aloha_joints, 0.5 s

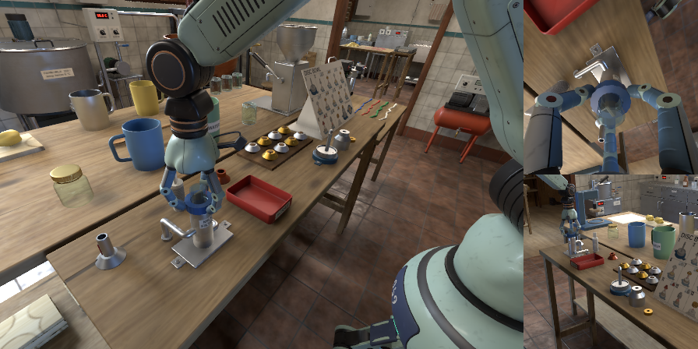R joints -4 26 95 -1 52 -98, 511 32 131, -1 0 -100, -21 98 0, 52, tips 0 -34 146, 30 18 146, -28 15 146. Torso joints 288. Base. Camera 287 354 457, 23 -79 -56, -95 -32 6
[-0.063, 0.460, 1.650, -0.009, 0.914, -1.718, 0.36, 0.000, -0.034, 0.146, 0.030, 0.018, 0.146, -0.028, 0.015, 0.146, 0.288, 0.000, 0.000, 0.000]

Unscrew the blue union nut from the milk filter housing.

[-0.063, 0.450, 1.659, -0.007, 0.913, -2.805, 0.26, 0.000, -0.014, 0.139, 0.003, 0.000, 0.132, 0.002, 0.002, 0.132, 0.288, 0.000, 0.000, 0.000]
